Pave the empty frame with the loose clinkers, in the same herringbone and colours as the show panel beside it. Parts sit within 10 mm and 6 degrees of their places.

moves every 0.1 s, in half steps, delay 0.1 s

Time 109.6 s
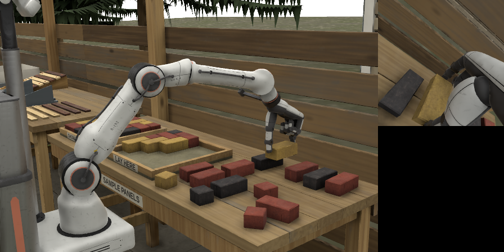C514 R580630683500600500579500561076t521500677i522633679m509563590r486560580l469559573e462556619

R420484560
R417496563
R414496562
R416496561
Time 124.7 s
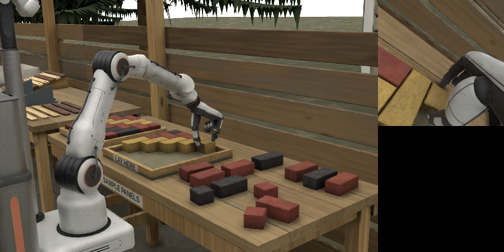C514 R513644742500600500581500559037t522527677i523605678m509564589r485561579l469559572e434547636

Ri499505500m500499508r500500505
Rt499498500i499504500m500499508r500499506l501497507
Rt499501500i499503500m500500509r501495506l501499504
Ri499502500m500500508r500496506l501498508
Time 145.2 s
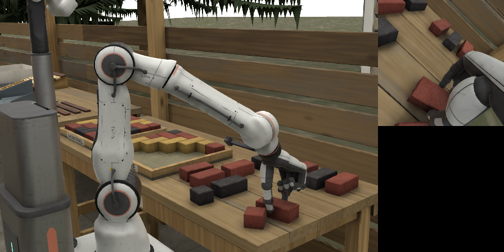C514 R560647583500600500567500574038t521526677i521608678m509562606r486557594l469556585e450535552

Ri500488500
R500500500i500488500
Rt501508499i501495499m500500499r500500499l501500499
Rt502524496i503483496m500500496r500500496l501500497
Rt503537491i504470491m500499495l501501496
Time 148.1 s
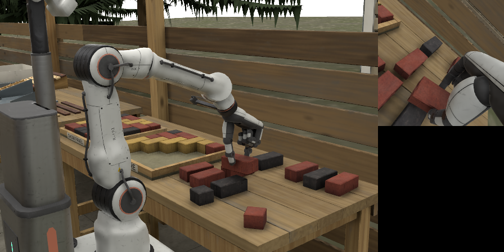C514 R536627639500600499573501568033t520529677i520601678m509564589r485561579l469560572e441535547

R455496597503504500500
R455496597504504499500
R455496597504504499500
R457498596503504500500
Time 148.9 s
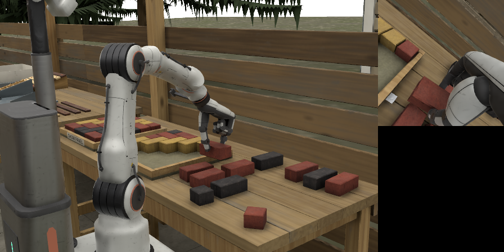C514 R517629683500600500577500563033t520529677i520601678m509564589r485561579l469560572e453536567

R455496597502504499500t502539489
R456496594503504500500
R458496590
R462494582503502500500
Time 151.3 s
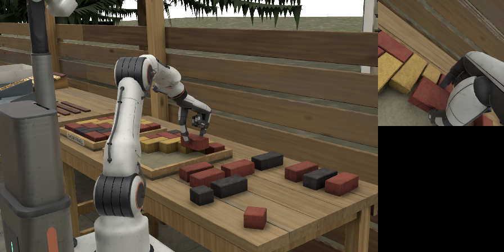C514 R499633723500600500580500560032t519529677i520601678m509564589r485561579l469560572e456549599

R499522498
R499524498
R500524497
R499522496
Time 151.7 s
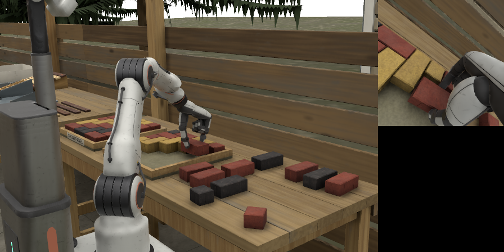C514 R499639723500600500580500560032t519529677i520601678m509564589r485561579l469560572e456550600

R499514496
R500510497t503530493i505472492
R500502497t501510498i502490498
Rt500499500i500501500
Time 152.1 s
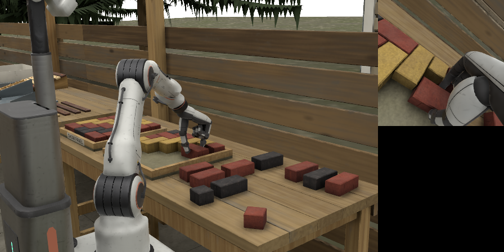C514 R499644723500600500580500560033t519529677i520602678m509564589r485561579l469560572e456550601

Rt500498500i499501500
Rt500498500i499501500
Rt500498500i500501500
Rt500496500i500503500
Rt500497500
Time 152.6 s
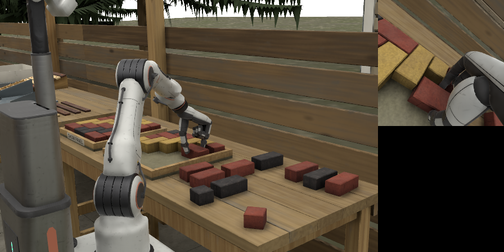C514 R499644723500600500580500560037t519526676i520605678m509564589r485561579l469560572e456550601

R500498497502500499500m500500501r500500501l500500501
R498494494506500491500t501501500i501500500m500499507r500499502l500500504
R497490492511500485500t502502500m500497510r501497509l500497507
R494488492517500479500t502503500m500498511r501498506l501495506
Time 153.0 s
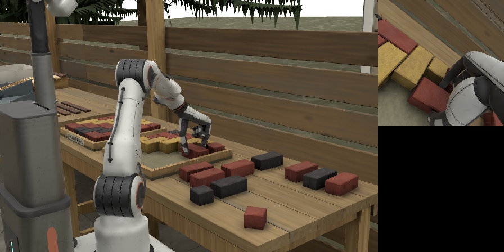C514 R500644723503600502580497559041t519523677i520607678m509563591r485560581l468560574e456550600

R497490492519500475500m500500508r500496506l502496505
R498490497517500476500m500501506r500498505l502498504
R504490502515500480500
R514494510509500489500
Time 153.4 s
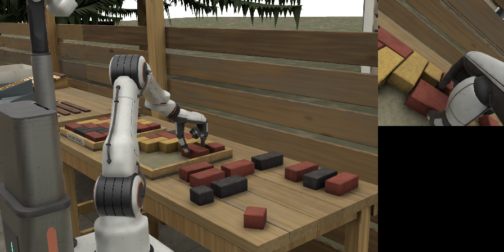C514 R500642723519597514578476558039t521524677i521607678m509562603r486556589l470555581e452546595

R522498514t500505500r500501502l500501502
R526498516t501507500
R521498512
R513498505t501508500
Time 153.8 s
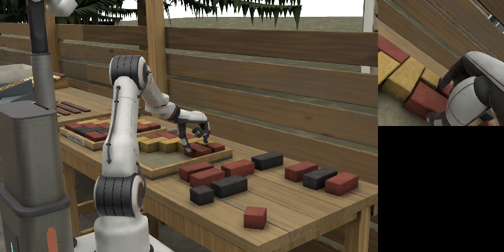C514 R503641726524596517577471557042t521521677i521607678m509562605r486557592l470555584e453547597

Rt501507499
Rt501507499
R502498499
R502494499t500505499i500501500r500500501
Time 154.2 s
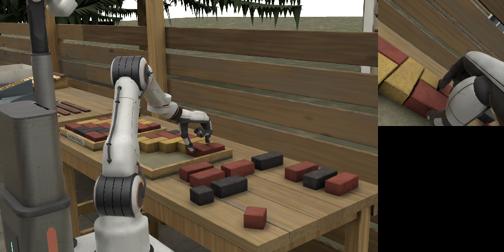C514 R504641726524596517577471557038t521525677i521607678m509562605r486557593l470556584e453548598

R500480497498500501500t500504499
R501464494498500504500
R509452491492502510500
R520452486489502515500t500499500
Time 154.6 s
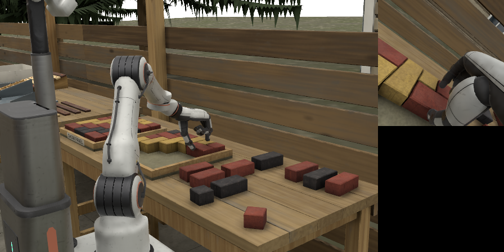C514 R504638726523596517577472557035t522528676i521608678m509562605r486557593l470556584e453547597

R542462476485500520500t500496501
R564474463483500524500t500495501i501501500
R579486452484500523500t500490501i501507500
R583496447487500519500t500486500i500512500
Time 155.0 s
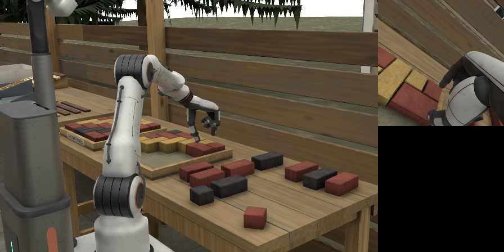C514 R512630721509599506580489559038t522526677i521608678m509562605r486557593l470556584e458547595

R585500443492500510500t500483500i500516500
R590498440498500504500t500482500i500517500
R587498437t500482500i500518500
R589498438
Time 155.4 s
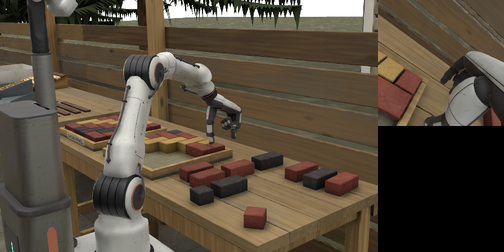C514 R530630709500600500581500559065t521508677i522625678m509562605r486557593l470556584e465546592

R587500439
R587500439499502498500
R587500439
R587500439
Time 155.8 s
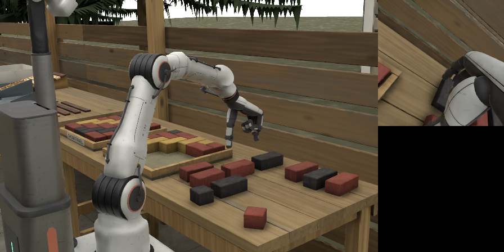C514 R549631696500600500581500559083t521495677i521638678m509562605r486557593l470556584e470545587

R587500439
R589500438
R587500439500502500500
R587500439
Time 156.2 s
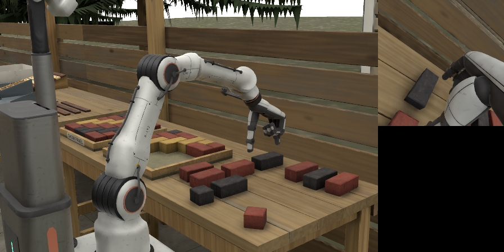C514 R568631683500600500581500559083t521495677i521638678m509562605r486557593l470556584e476546584

R587502439
R585506441
R577510449
R559516459
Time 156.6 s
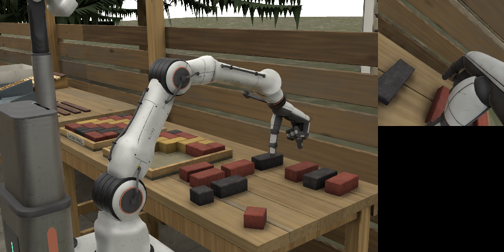C514 R587632670499600500581501558083t521495677i521638678m509562605r486557593l470556584e484549582

R540516470500502497500
R525512480
R510504493
hold
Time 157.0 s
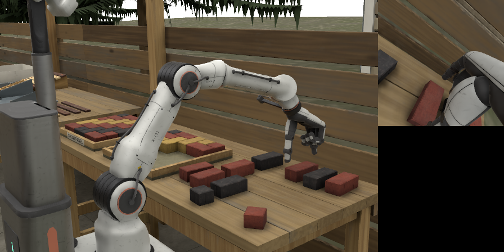C514 R597635663500600500582500558083t521495677i521638678m509562605r486557593l470556584e489552581

R499498498
hold
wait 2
R497498500
hold
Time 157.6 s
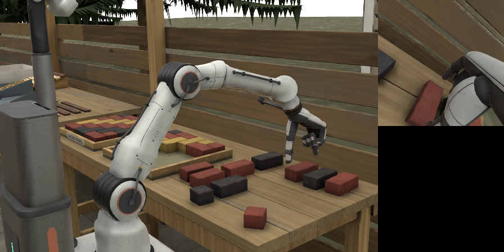C514 R598636663500600500582500557083t521495677i521638678m509562605r486557593l470556584e490552581

R497498500
hold
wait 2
R500516500
R498536501
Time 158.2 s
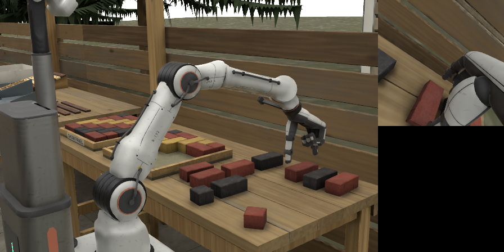C514 R597636663500600500582500557083t521495677i521638678m509562605r486557593l470556584e489552581

R498544501
R499536498
R498526497
R499518498
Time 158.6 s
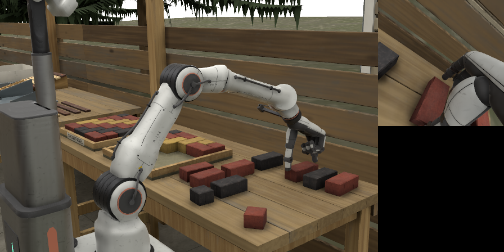C514 R597644664500600500582500557083t521495677i521638678m509562605r486557593l470556584e491553583

hold
R499502498
hold
Rt500505500i500495500
Rt500510500i500490500
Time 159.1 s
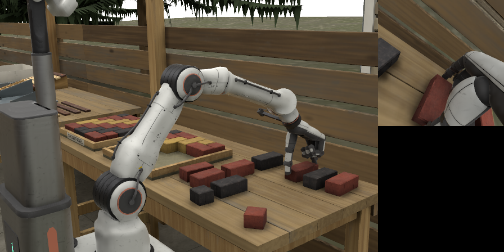C514 R597647664500600500582500557082t522496677i521637678m509562605r486557593l470556584e491554583

Rt500511500i500489500
Rt500505501i500495501
Rt500520502i501481502m500500497r500501497l500500497
Rt501535501i502466501m500499495r500500496l501500496
Rt501540500i502462500r500500496l501501496
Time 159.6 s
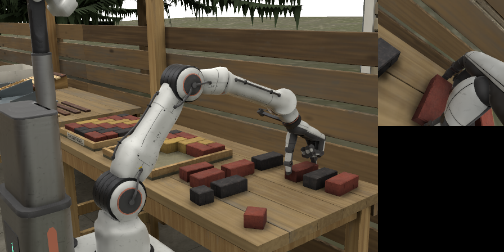C514 R597647664500600500582500557077t522499677i521633678m509562603r486557592l470556583e491554583

Rt501541499i502460499m500500495r499500496l501501496
Rm500500496r499500496l501501497
Rm500500496r500501496l500501497
Rm500500496r500501496l500501497
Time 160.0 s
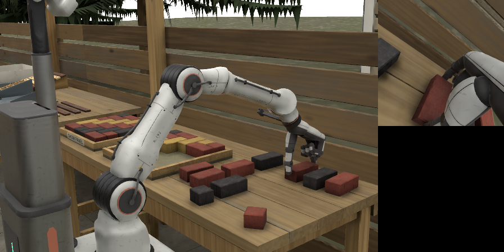C514 R597647664500600500582500557076t521500677i521633678m509562597r486557587l470557578e491554583

R500490497m500500496r500501496l500501497
R500474497m500500496r500501496l500501497
R499446498m500501496r500501497l500501497
R497414500
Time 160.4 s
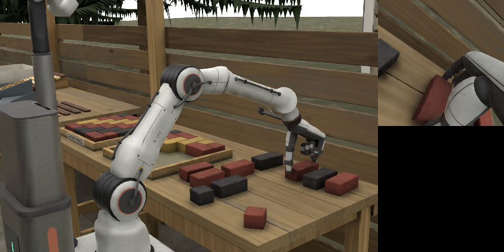C514 R597645663500600500582500557076t521500677i521633678m509562592r486558582l469558574e491553583

R481404508500492500500t502540499m500502498r499502498
R451420524500480500500
R425450540500470500500
R411474547500466500500
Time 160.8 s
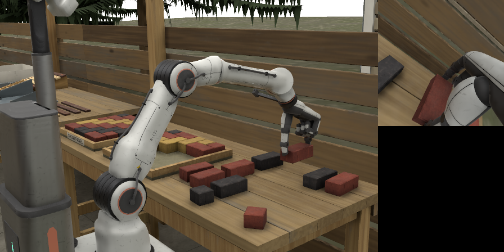C514 R591628667501600500576499565077t521500677i521633678m509564590r486560580l469559573e487550581

R408490547501464502500
R407496548501462502500
R412498545501464502500
R413498543500464503500
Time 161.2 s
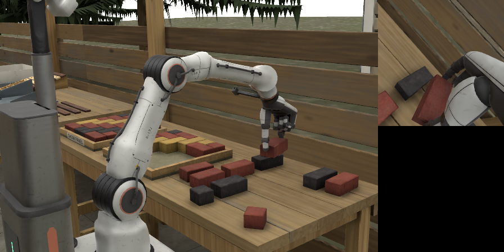C514 R571627678501600500556499583077t521500677i521633678m509564590r486560580l469559573e480546580

R415498542501464504500
R418498543502464503500
R418498543502462503500
R419498542501462502500
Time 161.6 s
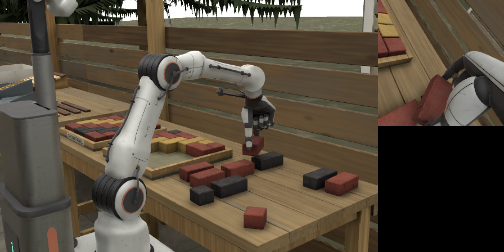C514 R554627688501600500532500595077t521500677i521633678m509564590r486560580l469559573e476545581

R419498542501464502500
R418498540502464503500
R418496540502464503500
R421496540501464502500
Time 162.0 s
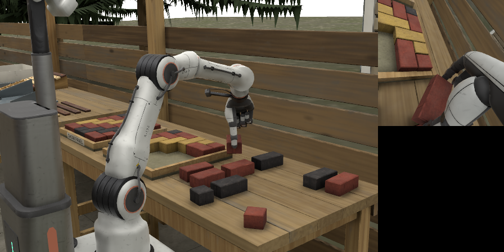C514 R536628697501600500504500600077t521500677i521633678m509564590r486560580l469559573e474546584

R419496542500464503500
R418498543500464503500
R415498542501464502500
R412498545501464502500
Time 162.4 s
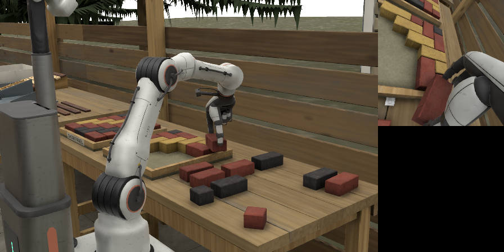C514 R519629707501600499477501597077t521500677i521633678m509564590r486560580l469559573e473548590

R412498545501464502500
R408498547501464502500
R413496543501468502500
R424496538500474503500
